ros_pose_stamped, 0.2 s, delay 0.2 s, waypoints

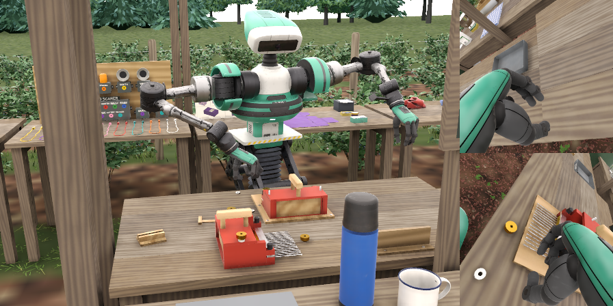R 340 -245 910, 2 1 -100, 32 95 1, 17, tips 17 23 106, 17 67 107, 6 44 74, -10 40 66, -21 39 59. L 432 378 1008, 0 1 -100, -100 -8 0, 32, tips 15 -23 124, 24 -70 126, 6 -70 125, -10 -40 66, -21 -39 59. Base. Camera 1879 -911 1505, -90 35 -28, 37 93 -3
right_pose: {position: {x: 0.3404, y: -0.2451, z: 0.9101}, orientation: {x: 0.164, y: 0.986, z: 0.005, w: 0.010}}
right_gripper: {position: 0.0170}
right_thumb: {thumb_x: 0.0168, thumb_y: 0.0233, thumb_z: 0.1058}
right_index: {index_x: 0.0174, index_y: 0.0670, index_z: 0.1066}
right_middle: {middle_x: 0.0060, middle_y: 0.0437, middle_z: 0.0737}
right_ring: {ring_x: -0.0101, ring_y: 0.0404, ring_z: 0.0657}
right_little: {little_x: -0.0212, little_y: 0.0391, little_z: 0.0592}
left_pose: {position: {x: 0.4319, y: 0.3777, z: 1.0081}, orientation: {x: -0.735, y: 0.678, z: 0.005, w: 0.005}}
left_gripper: {position: 0.0319}
left_thumb: {thumb_x: 0.0150, thumb_y: -0.0231, thumb_z: 0.1244}
left_index: {index_x: 0.0241, index_y: -0.0702, index_z: 0.1258}
left_middle: {middle_x: 0.0061, middle_y: -0.0699, middle_z: 0.1250}
left_ring: {ring_x: -0.0100, ring_y: -0.0402, ring_z: 0.0656}
left_little: {little_x: -0.0211, little_y: -0.0389, little_z: 0.0593}
base: {forward: 0.0000, left: 0.0000, turn_left: 0.000}

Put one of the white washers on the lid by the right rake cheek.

right_pose: {position: {x: 0.2985, y: -0.2551, z: 0.8821}, orientation: {x: 0.130, y: 0.992, z: 0.002, w: 0.005}}
right_gripper: {position: 0.0125}
right_thumb: {thumb_x: 0.0168, thumb_y: 0.0257, thumb_z: 0.1060}
right_index: {index_x: 0.0171, index_y: 0.0681, index_z: 0.1076}
right_middle: {middle_x: 0.0065, middle_y: 0.0438, middle_z: 0.0733}
right_ring: {ring_x: -0.0099, ring_y: 0.0397, ring_z: 0.0659}
right_little: {little_x: -0.0210, little_y: 0.0392, little_z: 0.0591}
left_pose: {position: {x: 0.4320, y: 0.3775, z: 1.0083}, orientation: {x: -0.736, y: 0.677, z: 0.006, w: 0.005}}
left_gripper: {position: 0.0324}
left_thumb: {thumb_x: 0.0153, thumb_y: -0.0226, thumb_z: 0.1243}
left_index: {index_x: 0.0241, index_y: -0.0711, index_z: 0.1250}
left_middle: {middle_x: 0.0061, middle_y: -0.0706, middle_z: 0.1250}
left_ring: {ring_x: -0.0100, ring_y: -0.0404, ring_z: 0.0654}
left_little: {little_x: -0.0207, little_y: -0.0389, little_z: 0.0592}
